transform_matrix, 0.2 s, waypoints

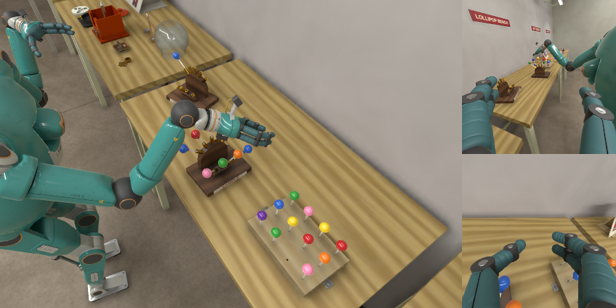R 716 -342 1068, 87 -27 -42, -16 -95 28, 42, tips 0 -30 146, 12 29 147, -12 28 146. L 230 354 1115, 53 -85 -7, -84 -51 -18, 126, tips 0 75 145, 12 -74 147, -12 -74 147. Base. Camera 368 -861 1690, 28 59 -76, 90 -43 0
right matrix: 0.471 -0.160 0.868 0.716 0.177 -0.946 -0.270 -0.342 0.864 0.281 -0.418 1.068; gripper: 0.042; thumb: 0.000 -0.030 0.146; index: 0.012 0.029 0.147; middle: -0.012 0.028 0.146
left matrix: -0.112 -0.842 0.527 0.230 -0.155 -0.509 -0.846 0.354 0.982 -0.177 -0.074 1.115; gripper: 0.126; thumb: 0.000 0.075 0.145; index: 0.012 -0.074 0.147; middle: -0.012 -0.074 0.147
base: 0.000 0.000 0.000

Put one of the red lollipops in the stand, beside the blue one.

right matrix: 0.478 -0.286 0.830 0.713 0.059 -0.933 -0.356 -0.396 0.876 0.220 -0.429 1.048; thumb: 0.000 -0.031 0.146; index: 0.012 0.028 0.146; middle: -0.012 0.029 0.146
left matrix: -0.114 -0.842 0.528 0.230 -0.151 -0.511 -0.846 0.354 0.982 -0.176 -0.069 1.116
